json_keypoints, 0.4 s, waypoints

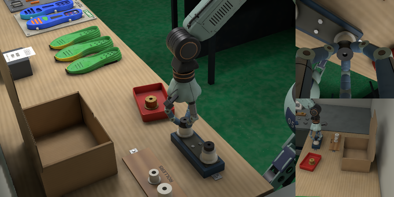R 461 -50 88, 0 0 -100, 4 -100 0, 24, tips 0 -20 147, 18 9 146, -16 12 146. Camera 953 822 876, -33 -75 -57, -90 44 -7
{"arm": {"points": [461.5, -50.1, 208.2, 460.1, -28.1, 88.2, 461.8, -71.7, 88.1], "thumb": [0.0, -19.5, 146.8], "index": [18.3, 8.6, 146.3], "middle": [-16.0, 11.6, 145.8]}}

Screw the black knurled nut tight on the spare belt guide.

{"arm": {"points": [461.6, -50.2, 208.6, 462.7, -35.7, 88.6, 459.4, -64.1, 88.6], "thumb": [0.0, -6.7, 141.0], "index": [-0.4, 2.9, 137.3], "middle": [-4.7, -2.1, 137.8]}}
